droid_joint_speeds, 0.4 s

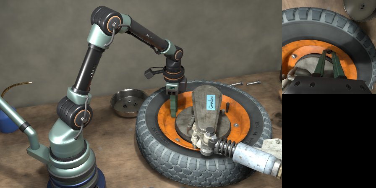R joints 14 27 107 46 54, 401 -98 91, 0 0 -100, 92 38 0, 19. Camera -546 -686 971, 64 49 -58, 58 -82 -6

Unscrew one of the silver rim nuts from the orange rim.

[0.00, -0.02, 0.03, -0.01, 1.81, 0.76]
